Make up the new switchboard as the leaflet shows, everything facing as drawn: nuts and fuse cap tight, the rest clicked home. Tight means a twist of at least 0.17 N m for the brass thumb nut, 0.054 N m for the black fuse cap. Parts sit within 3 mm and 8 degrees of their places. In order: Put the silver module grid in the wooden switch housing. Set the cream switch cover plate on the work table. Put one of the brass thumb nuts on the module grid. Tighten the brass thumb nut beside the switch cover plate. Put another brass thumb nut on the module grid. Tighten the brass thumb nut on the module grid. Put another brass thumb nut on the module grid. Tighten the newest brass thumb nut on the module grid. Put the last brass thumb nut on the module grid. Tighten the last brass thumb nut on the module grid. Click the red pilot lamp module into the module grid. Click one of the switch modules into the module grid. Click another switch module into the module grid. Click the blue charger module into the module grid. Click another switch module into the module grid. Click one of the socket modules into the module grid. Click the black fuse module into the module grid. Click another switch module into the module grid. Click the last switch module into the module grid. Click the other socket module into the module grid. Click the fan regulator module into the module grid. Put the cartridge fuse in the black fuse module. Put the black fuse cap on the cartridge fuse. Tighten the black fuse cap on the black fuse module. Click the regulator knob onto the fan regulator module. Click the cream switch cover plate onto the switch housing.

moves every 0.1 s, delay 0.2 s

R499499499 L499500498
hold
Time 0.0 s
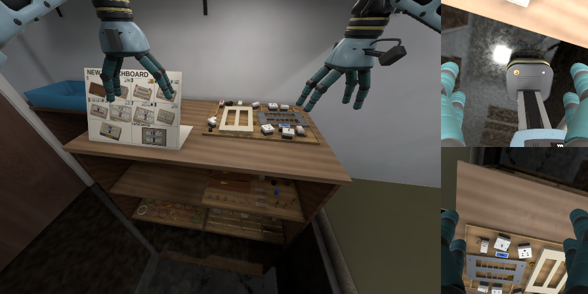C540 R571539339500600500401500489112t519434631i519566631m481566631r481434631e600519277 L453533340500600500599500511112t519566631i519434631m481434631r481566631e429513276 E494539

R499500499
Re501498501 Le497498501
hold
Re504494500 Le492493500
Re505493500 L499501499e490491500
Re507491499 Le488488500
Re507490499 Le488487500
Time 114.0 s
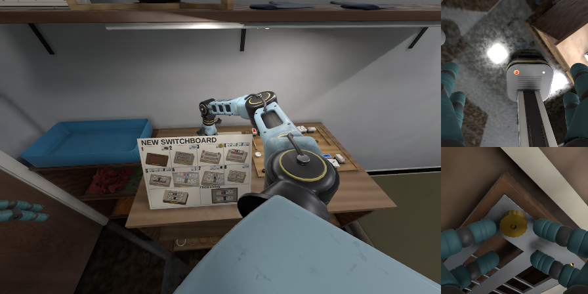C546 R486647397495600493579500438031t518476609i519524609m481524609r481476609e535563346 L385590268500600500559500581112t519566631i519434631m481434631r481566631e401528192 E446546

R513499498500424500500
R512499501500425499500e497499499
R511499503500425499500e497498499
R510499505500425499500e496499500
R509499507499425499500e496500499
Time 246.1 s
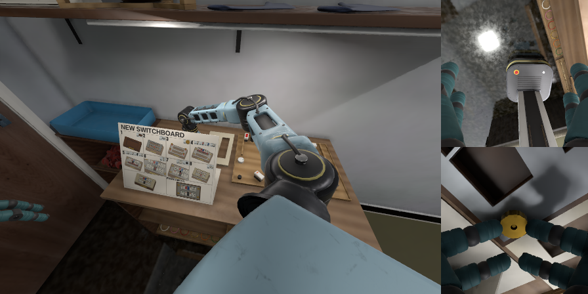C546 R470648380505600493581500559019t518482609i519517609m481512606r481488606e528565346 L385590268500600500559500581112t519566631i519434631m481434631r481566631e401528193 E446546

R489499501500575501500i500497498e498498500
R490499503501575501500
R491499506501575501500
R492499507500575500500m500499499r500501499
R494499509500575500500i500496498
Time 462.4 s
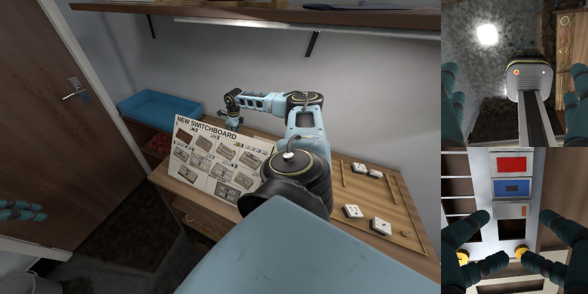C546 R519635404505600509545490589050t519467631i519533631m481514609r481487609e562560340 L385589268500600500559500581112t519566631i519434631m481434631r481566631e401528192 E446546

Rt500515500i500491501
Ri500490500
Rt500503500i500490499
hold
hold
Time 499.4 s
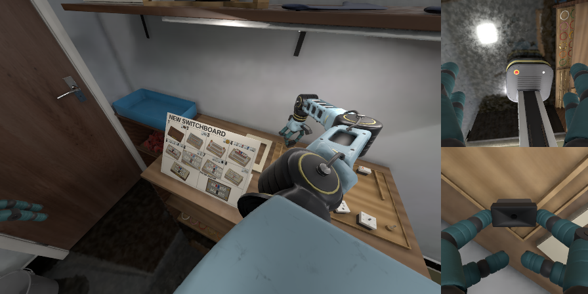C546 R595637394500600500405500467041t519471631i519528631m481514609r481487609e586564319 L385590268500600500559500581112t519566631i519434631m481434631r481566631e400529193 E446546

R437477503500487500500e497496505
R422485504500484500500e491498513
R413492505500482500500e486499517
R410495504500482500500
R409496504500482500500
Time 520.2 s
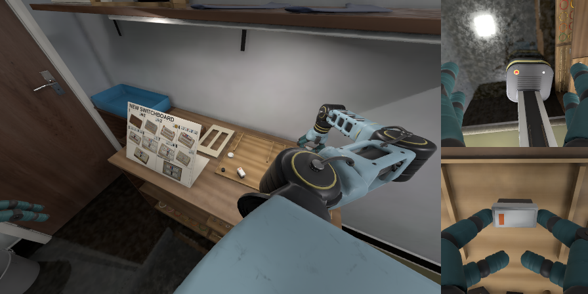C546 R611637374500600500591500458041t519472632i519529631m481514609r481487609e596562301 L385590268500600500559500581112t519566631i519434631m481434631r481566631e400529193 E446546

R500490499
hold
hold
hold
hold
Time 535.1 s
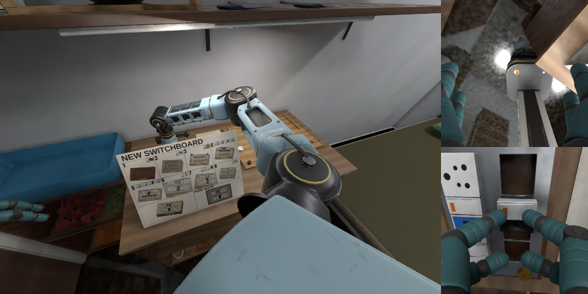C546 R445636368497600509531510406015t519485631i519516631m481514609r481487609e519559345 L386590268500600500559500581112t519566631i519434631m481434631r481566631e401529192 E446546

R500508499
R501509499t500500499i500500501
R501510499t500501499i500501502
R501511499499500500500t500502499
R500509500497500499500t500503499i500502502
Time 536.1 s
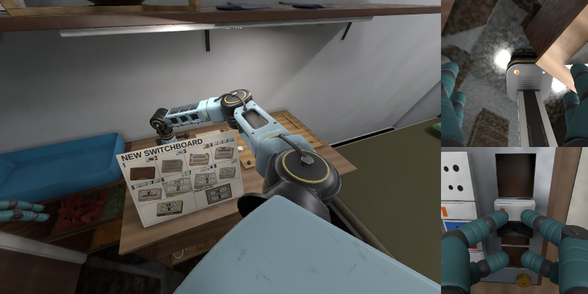C546 R445639369499600506531506405012t518487630i519514631m481514609r481487609e516561345 L385590268500600500559500581112t519566631i519434631m481434631r481566631e400529193 E446546

R501506498508500504500t501494502i500503500
R501506499t501493502i500504501
Rt501492502i500506502
Rt501492502i500506503
hold
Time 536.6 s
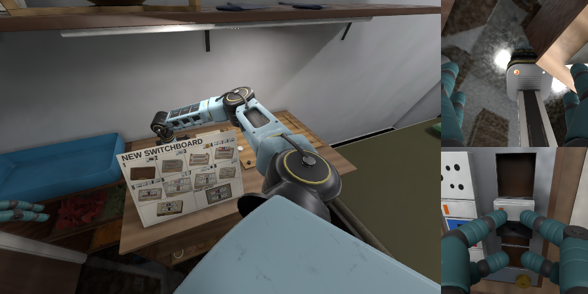C546 R445640368496599514531514406012t519485631i519513629m481514609r481487609e517560346 L385590268500600500559500581112t519566631i519434631m481434631r481566631e400529194 E446546

hold
R501495501
R504485503499499501500
R518480510499496500500t499504499i500503502
R537478518499491500500
R557484526498487499500i500498499
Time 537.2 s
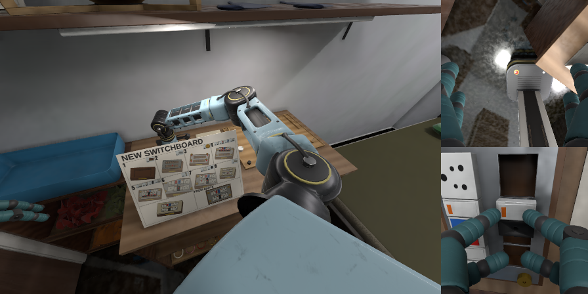C546 R446638368496599513532514406023t520478633i519517632m481514609r481487609e519559345 L385590268500600500559500581112t519566631i519434631m481434631r481566631e401529193 E446546

R569491532497484499500
R576496535497482499500
R579499535497481498500
R582499530498480498500
R584499523498480497500
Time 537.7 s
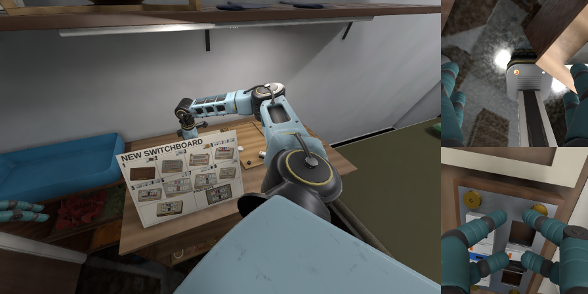C546 R468633379494599509549511414014t519485631i519516631m481514609r481487609e538557347 L385590268500600500559500581112t519566631i519434631m481434631r481566631e400529192 E446546

R587498514498480497500
R588498506498480497500
R588498496498480497500
R588499489498480497500
R588499482498480497500e554502459
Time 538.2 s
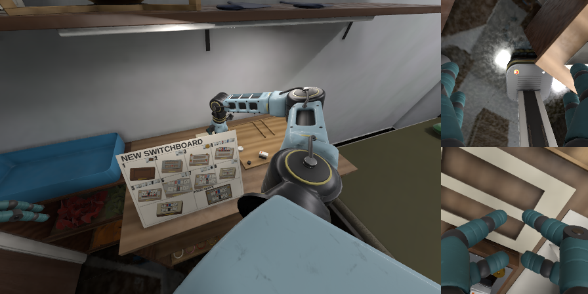C546 R502633387495600505571507430014t519485631i519516631m481514609r481487609e561557340 L385590268500600500559500581112t519566631i519434631m481434631r481566631e400529192 E446546

R587499478498480497500e551504455
R586499476498481497500
R585500475498481497500
R577503477498483497500
R566507480498485497500e523498465
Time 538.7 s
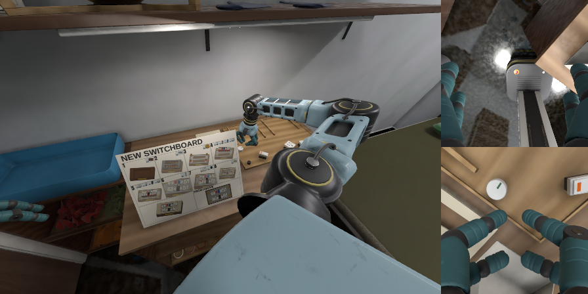C546 R536632380497600502587504451014t519485631i519516631m481514609r481487609e583557324 L385590268500600500559500581112t519566631i519434631m481434631r481566631e400529192 E446546

R545514486e512500480
R525519492499495498500e504502493
R510517497e499503501
R503510498500499499500
hold
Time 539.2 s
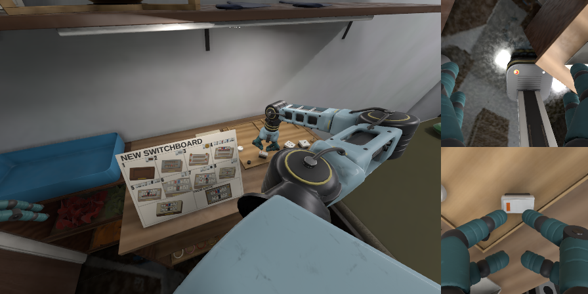C546 R557637375499600500594501466014t519485631i519516631m481514609r481487609e592556311 L385590268500600500559500581112t519566631i519434631m481434631r481566631e400529193 E446546

hold
hold
hold
hold
hold
hold
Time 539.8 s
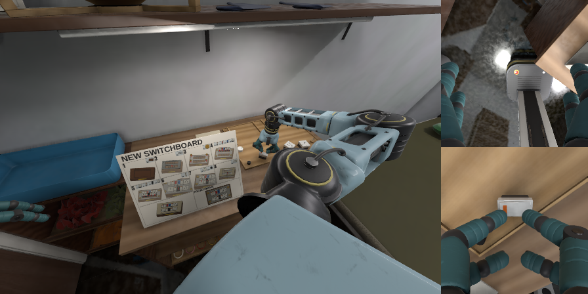C546 R558639374500600500594500466014t519485631i519516631m481514609r481487609e592558311 L385591268500600500559500581112t519566631i519434631m481434631r481566631e400529193 E446546

R499499499
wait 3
Rt500491500i500509500
Rt500484500i500510500
Rt500483500i500510500
Rt500488500i500511500
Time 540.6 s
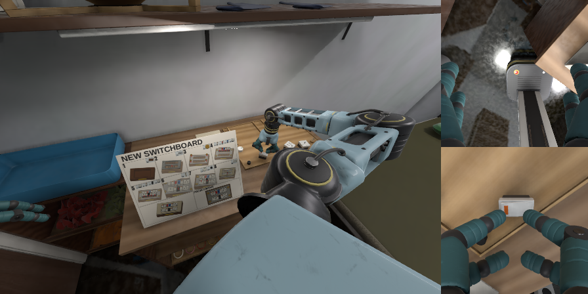C546 R557639374500600500594500466021t519481631i519519631m481514609r481487609e592558311 L385591268500600500559500581112t519566631i519434631m481434631r481566631e400529193 E446546

Ri500510500
Ri500508500
hold
hold
hold
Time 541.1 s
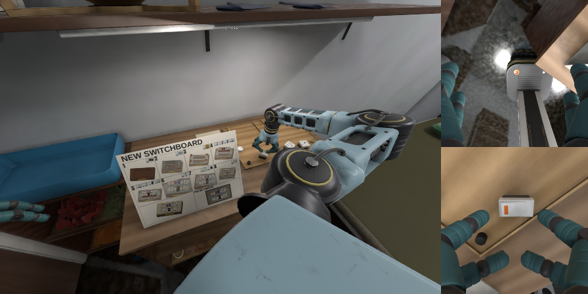C546 R557639374500600500594500466050t519466631i519533631m481514609r481487609e592558311 L385591268500600500559500581112t519566631i519434631m481434631r481566631e400529193 E446546

R501508497
R501517495
R501521495
R501520496
R501515498
R500511498
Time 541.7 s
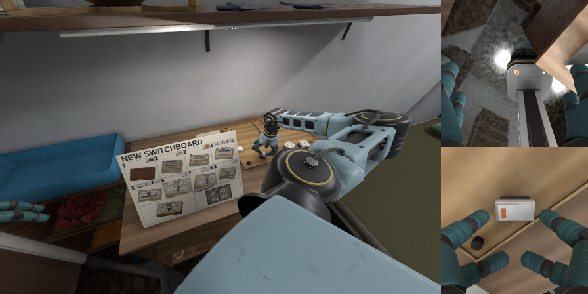C546 R557644374500600500594500466051t519466631i519534631m481514609r481487609e592558312 L385591268500600500559500581112t519566631i519434631m481434631r481566631e400529193 E446546

R500506498
hold
hold
hold
Rt500505500i500495500
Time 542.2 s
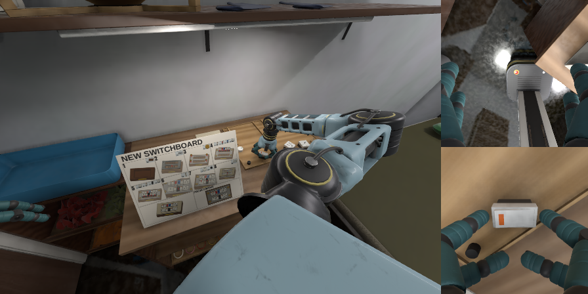C546 R557648373500600500594500466051t519466631i519534631m481514609r481487609e591558313 L385591268500600500559500581112t519566631i519434631m481434631r481566631e400529193 E446546

hold
Rt500505500
hold
Rt500502500i500498500
Rt500503500i500496500
Ri500495500
Rt500504499i500493499
Ri500493499
Ri500492498
hold
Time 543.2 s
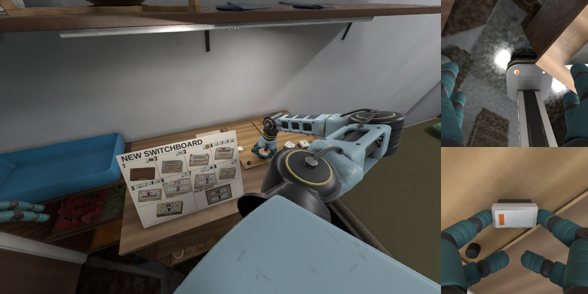C546 R558648373500600500594500466041t519472631i519529631m481514609r481487609e591558313 L385591268500600500559500581112t519566631i519434631m481434631r481566631e400529193 E446546

hold
R500491499
R499482499
R493474498e503500495
R485473497500501500500
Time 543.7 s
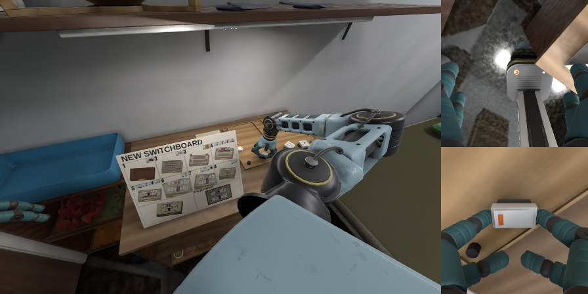C546 R558647373500600500594500466041t519471631i519528631m481514609r481487609e591558313 L385591268500600500559500581112t519566631i519434631m481434631r481566631e400529193 E446546

R480479497
R479486497
R484493497
hold
hold
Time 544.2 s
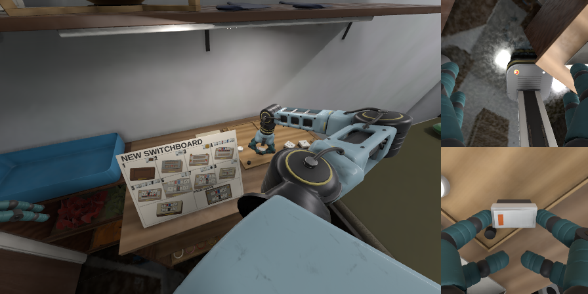C546 R551639373500600500594500465041t519471631i519528631m481514609r481487609e592557312 L385590268500600500559500581112t519566631i519434631m481434631r481566631e400529193 E446546

hold
hold
hold
R498490500
R494480500500501500500
R482471503500504500500
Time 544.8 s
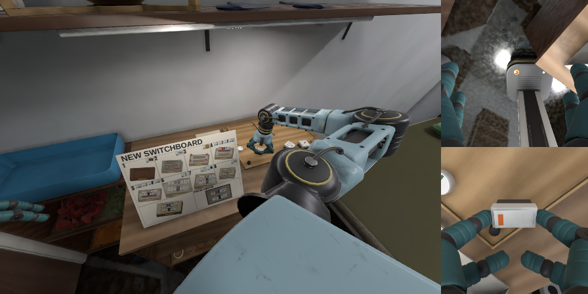C546 R550638373500600500594500465041t519471631i519528631m481514609r481487609e591557313 L385590268500600500559500581112t519566631i519434631m481434631r481566631e400529193 E446546

R467470506500507500500e489501517
R447477512500511500500e478504531
R432486516500514500500
R423492518500516500500
R420495518501517500500
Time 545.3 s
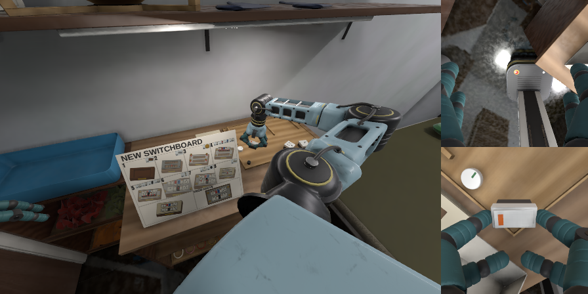C546 R539629375500600500591500458041t519471631i519528631m481514609r481487609e589557317 L385590268500600500559500581112t519566631i519434631m481434631r481566631e400529193 E446546

R418496517501517501500
R418496515501518501500
R417496511501518501500
R416496506501518501500
R416497499501518501500
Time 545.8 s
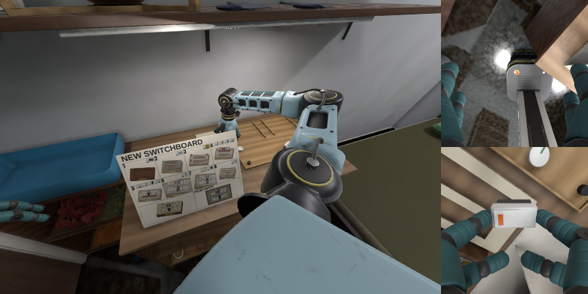C546 R507627383500600500578500438041t519471631i519528631m481514609r481487609e569556336 L385591268500600500559500581112t519566631i519434631m481434631r481566631e400529192 E446546

R417497492501518501500
R419497484501519501500
R421496477501519501500e436499508
R423496471501518501500e438497503
R425496466501517501500
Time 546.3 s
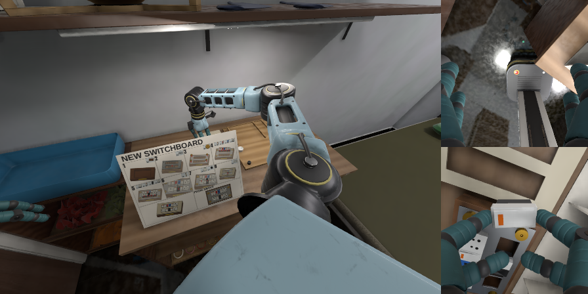C546 R475626382500600500560500420041t519471631i519528631m481514609r481487609e544556346 L385591268500600500559500581112t519566631i519434631m481434631r481566631e400529192 E446546

R427496463501517500500
R430497463501517500500
R437501466501515501500
R448507471501513501500
R466514480
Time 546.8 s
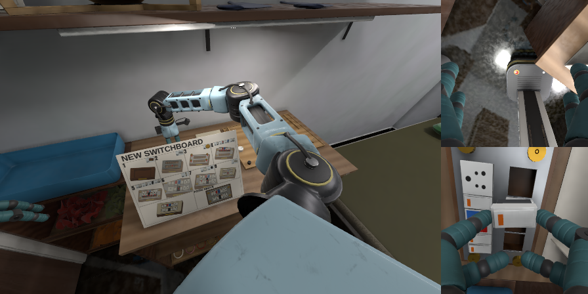C546 R445625369501600500540500408041t519471631i519528631m481514609r481487609e519555345 L386590268500600500559500581112t519566631i519434631m481434631r481566631e401529192 E446546

R483519489
R494515495
R499509498
hold
hold
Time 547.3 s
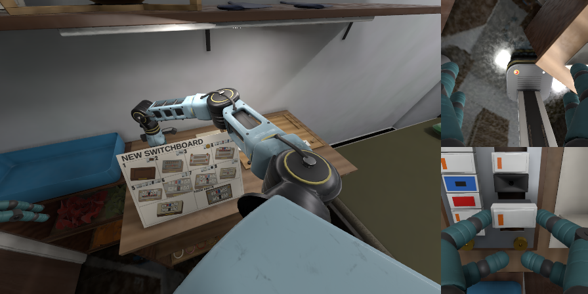C546 R434631363500600501531501405041t519471631i519528631m481514609r481487609e506559341 L386590268500600500559500581112t519566631i519434631m481434631r481566631e401529192 E446546

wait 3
R502499499
hold
R502499499
hold
hold
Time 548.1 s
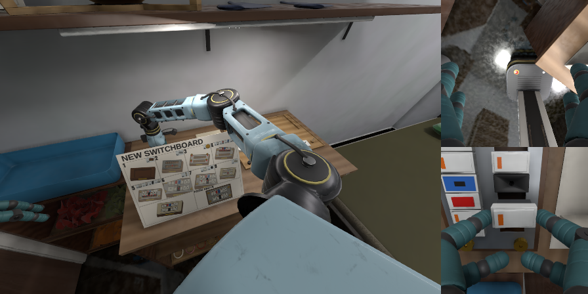C546 R434631363500600501531501405041t519471631i519528631m481514609r481487609e506559341 L386590268500600500559500581112t519566631i519434631m481434631r481566631e401529192 E446546

Re495497499
Re495490498
Re492485498
Re491482496 Le500499502
hold
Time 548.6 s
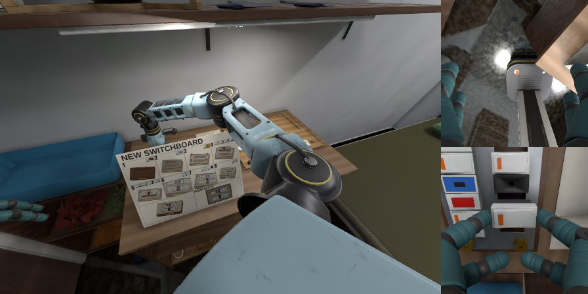C546 R434631363500600501531501405041t519471631i519528631m481514609r481487609e506558341 L386590268500600500559500581112t519566631i519434631m481434631r481566631e401529192 E446546

hold
hold
hold
hold
R501505501500501500500
R501511503501501501500
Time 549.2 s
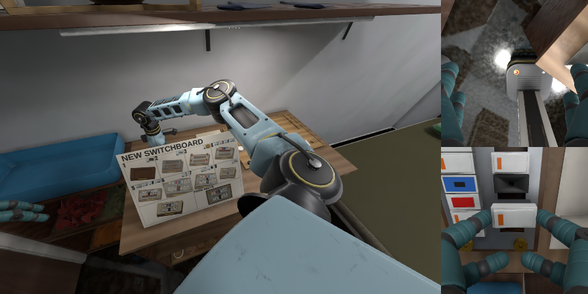C546 R434631363500600501531501405041t519471631i519528631m481514609r481487609e505553341 L386590268500600500559500581112t519566631i519434631m481434631r481566631e401529192 E446546

R501515503
R502514501
R502509500
hold
hold
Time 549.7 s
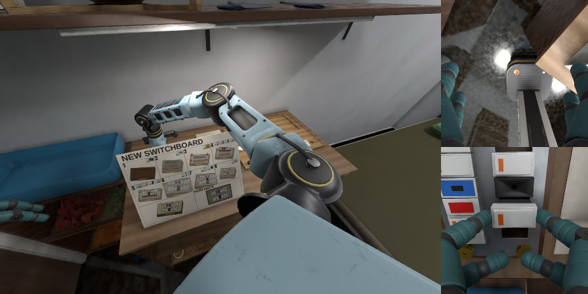C546 R434636364499600502530502405041t519471631i519528631m481514609r481487609e504555340 L386590268500600500559500581112t519566631i519434631m481434631r481566631e401529192 E446546

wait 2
R500500498500500499500
R500502498500500498500
R500505498500500497500
R500507499
R500508499
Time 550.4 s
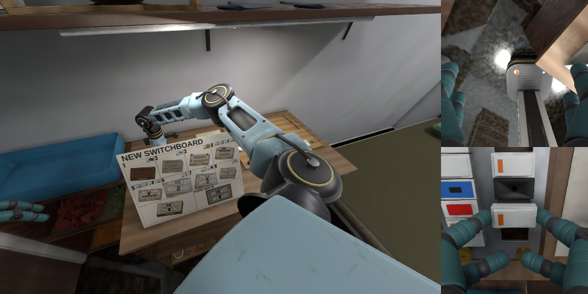C546 R434637364500600502530501405041t519471631i519528631m481514609r481487609e503556340 L386590268500600500559500581112t519566631i519434631m481434631r481566631e401529192 E446546

R501508499
R501509499
R501508499
R501506499
hold
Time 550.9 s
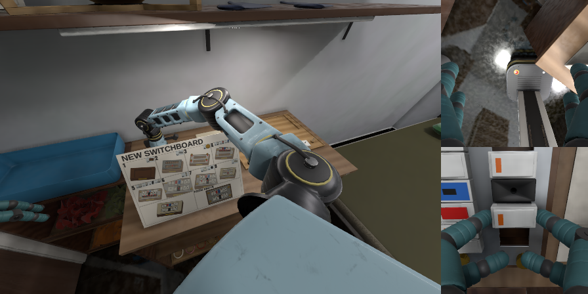C546 R434640364502600502530501405041t519471631i519528631m481514609r481487609e501558339 L386590268500600500559500581112t519566631i519434631m481434631r481566631e401529192 E446546

hold
hold
hold
Rt500496500i500506500
Rt500493500i500509500
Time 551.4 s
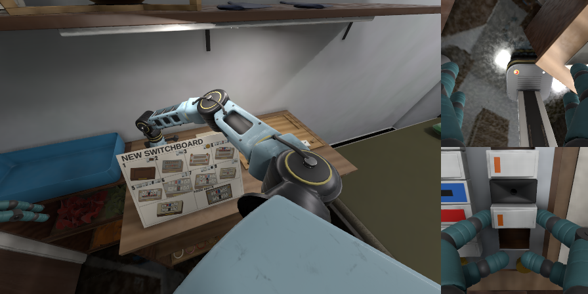C546 R434641365502600502530501405041t519471631i519528631m481514609r481487609e501559339 L386590268500600500559500581112t519566631i519434631m481434631r481566631e401529192 E446546

Rt500491500i500512500
Rt500496500i500507500
Rt500501500i500499500
Rt500505500i500496500
Rt500504500i500495500
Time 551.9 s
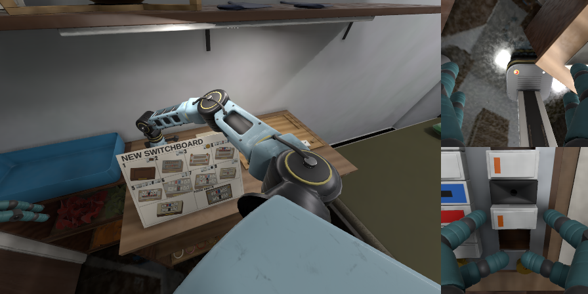C546 R434642364502600502530501405058t519464631i519538631m481514609r481487609e501559339 L386590268500600500559500581112t519566631i519434631m481434631r481566631e401529192 E446546

Rt500502500
hold
hold
R501490499
R501482499
R501481499504499503500
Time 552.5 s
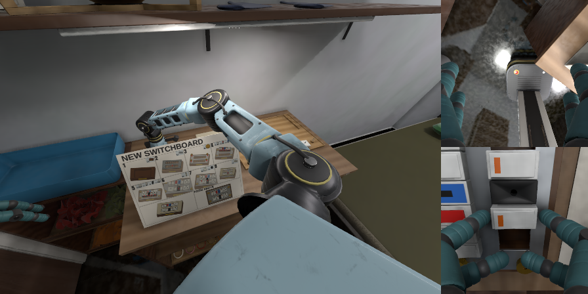C546 R434642364502600502530501405049t519468631i519533631m481514609r481487609e501559339 L386590268500600500559500581112t519566631i519434631m481434631r481566631e401529192 E446546

R501486498507499505500e511484506 Le500501502
R501492498507499505500
hold
hold
hold
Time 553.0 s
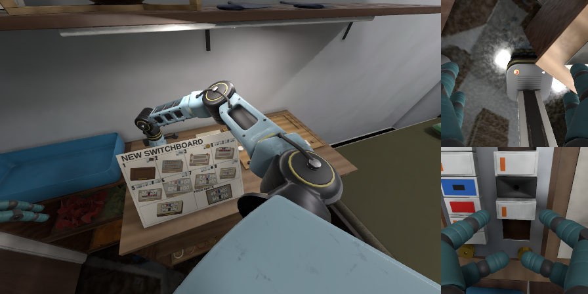C546 R434636364498600508531508405049t519468631i519533631m481514609r481487609e504554341 L386590268500600500559500581112t519566631i519434631m481434631r481566631e401529192 E446546

hold
Rt500508500i500492500
Rt500516500i500491501
Rt500516500
Ri500491501
Ri500490500
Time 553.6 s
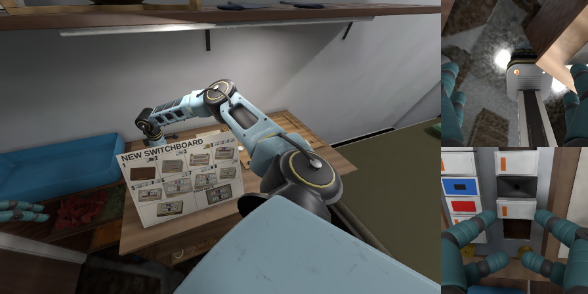C546 R434636364497600509531509405033t519477631i519527631m481514609r481487609e505553341 L386590268500600500559500581112t519566631i519434631m481434631r481566631e401529192 E446546

Ri500491499
Ri500494499
hold
hold
R501503499
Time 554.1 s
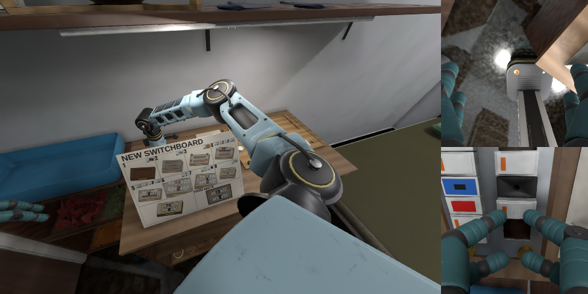C546 R434636364497600509531509405015t519485631i519516631m481514609r481487609e505553341 L386590268500600500559500581112t519566631i519434631m481434631r481566631e401529192 E446546

R501506499
R501508499
R501508499
R501508499
R501509499i500500501
R501510499t500501500
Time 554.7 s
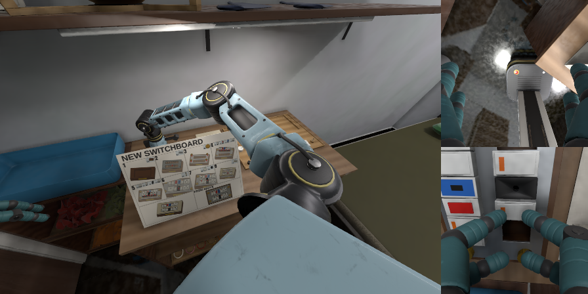C546 R434638365497600509531509405014t519484631i519515630m481514609r481487609e504554341 L385590268500600500559500581112t519566631i519434631m481434631r481566631e400529193 E446546

R501511500i500502502
R501510500498500499500t500502500
R501507500496500499500i500503502
hold
hold
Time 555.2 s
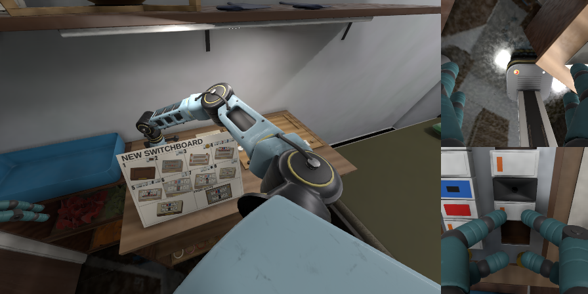C546 R434639365498600508531508405014t519485631i519515631m481514609r481487609e503556341 L385590268500600500559500581112t519566631i519434631m481434631r481566631e400529193 E446546

R501507499502500502500t500499501i500501500
R502507498507500503500
R502507498507500503500i500502499
Rt500498501
Ri500504501
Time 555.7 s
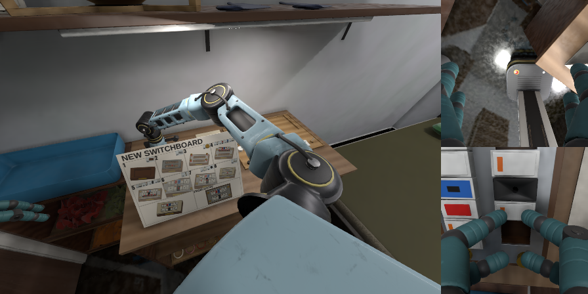C546 R434639365497599511531511406014t519485631i519514630m481514609r481487609e503555341 L385590268500600500559500581112t519566631i519434631m481434631r481566631e400529193 E446546

Ri500504503
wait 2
R501498501t500501500i500502503
R501490501t500502499
R500483501
R501478500t500501499i500503501
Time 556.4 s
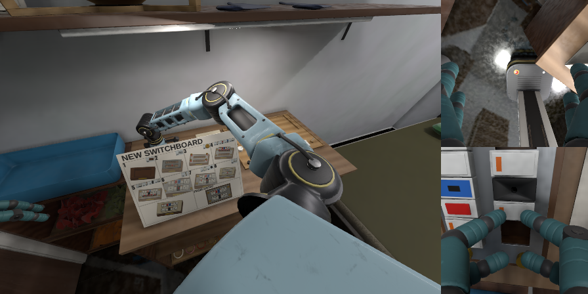C546 R434639365497599513531514406014t519484632i519514630m481514609r481487609e504554341 L385590268500600500559500581112t519566631i519434631m481434631r481566631e400529194 E446546

R501482498t500499500i500500499
R502489498
hold
hold
hold
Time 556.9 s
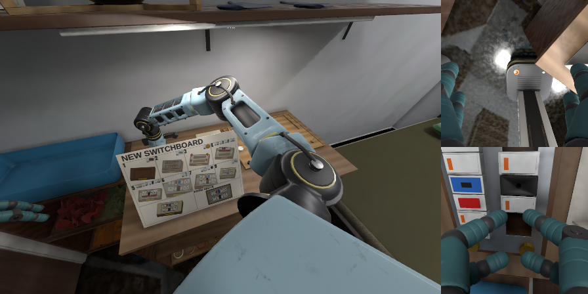C546 R434633364496599513531514406015t519485631i519516632m481514609r481487609e506551342 L386590268500600500559500581112t519566631i519434631m481434631r481566631e401528192 E446546

hold
B497496500
B491486500
B482473499
B477465499
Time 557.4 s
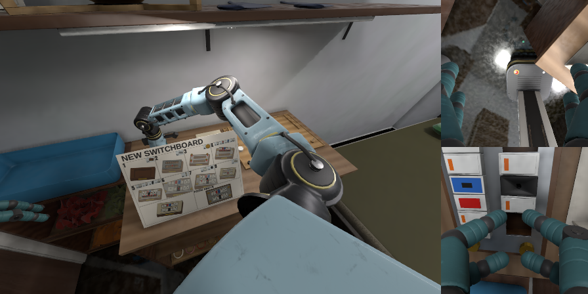C546 R434633364496599513531513406015t519485631i519516631m481514609r481487609e507551342 L386590268500600500559500581112t519566631i519434631m481434631r481566631e401528192 E446546

B477465499
B483474499
B491488499
hold
hold
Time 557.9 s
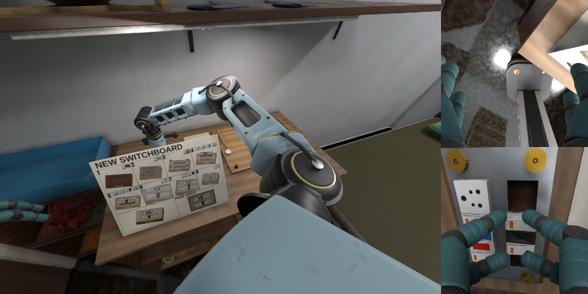C547 R433633364495599513531513406015t519485631i519516631m481514609r481487609e504551340 L385589267499600500559501581112t519566631i519434631m481434631r481566631e398528191 E446546

hold
hold
hold
hold
hold
